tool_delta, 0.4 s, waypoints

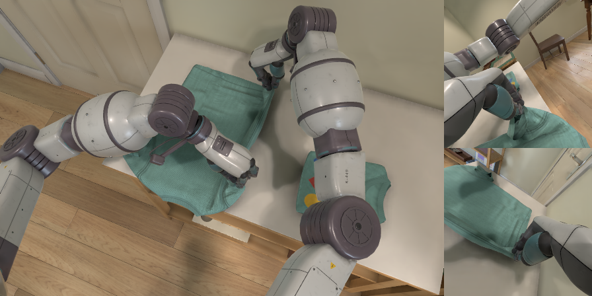R 88 905 586, 18 98 -9, -89 20 42, 0, tips 19 53 153, 31 64 155, 6 63 154. L -13 859 289, 14 99 -7, -91 16 39, 0, tips 22 -49 154, 31 -65 155, 5 -60 154. Base. Camera 1743, -5 92 40, 100 6 0

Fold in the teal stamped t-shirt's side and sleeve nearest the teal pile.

R500495502496500501500t507535484i497474487m500490495 L501484505496499500500t504464483i497525488m502511494 B500500500
